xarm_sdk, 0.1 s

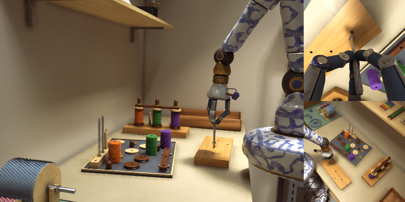R 336 -84 944, 8 1 -100, 96 26 8, 3, tips 0 -9 146, 9 5 146, -8 5 146. Base. Camera 258 1121 1189, 27 -95 -14, -96 -27 2
arm.set_servo_cartesian([336.3, -84.1, 944.3, 175.6, 0.5, 105.4])
arm.set_gripper_position(16)
arm.move_thumb(0.0, -8.5, 145.8)
arm.move_index(8.6, 4.8, 145.8)
arm.move_middle(-8.2, 5.0, 145.7)
base.move(0.0, 0.0, 0.0)

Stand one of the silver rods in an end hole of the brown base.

arm.set_servo_cartesian([336.6, -85.0, 935.1, 175.3, 0.1, 105.6])
arm.set_gripper_position(0)
arm.move_thumb(0.0, 3.1, 139.5)
arm.move_index(-6.3, -3.3, 136.8)
arm.move_middle(6.6, -2.5, 136.7)
base.move(0.1, 0.0, 0.0)
